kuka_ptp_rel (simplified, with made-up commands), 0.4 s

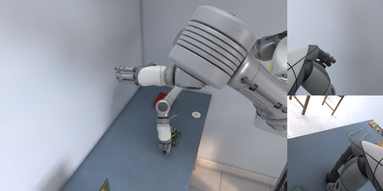R joints 68 16 -107 62 -44 40 85, 480 103 32, 0 0 -100, -54 84 0, 19, tips 14 25 134, 16 73 136, 7 49 68, -11 47 60. L joints -41 136 55 143 -149 77 16, 550 254 570, 85 -47 -24, -49 -87 -4, 104, tips 9 10 133, 25 -112 135, 7 -113 135, -11 -113 131. Torso joints 893. Base. Camera 117 831 936, 47 -68 -56, -84 -55 -3

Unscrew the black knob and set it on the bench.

R: PTP_REL {A1 1.47, A2 1.68, A3 0.48, A4 3.10, A5 0.16, A6 -0.58, A7 2.08}
R: GRIP(30.2)
R: SET_thumb({thumb_x -1.4, thumb_y -9.6, thumb_z 0.0})
R: SET_index({index_x -0.1, index_y 10.8, index_z 0.1})
R: SET_middle({middle_x 0.0, middle_y -0.7, middle_z 5.6})
R: SET_ring({ring_x 0.0, ring_y -1.3, ring_z 4.7})
L: PTP_REL {A1 0.00, A2 0.04, A3 0.02, A4 0.03, A5 0.02, A6 0.06, A7 0.03}
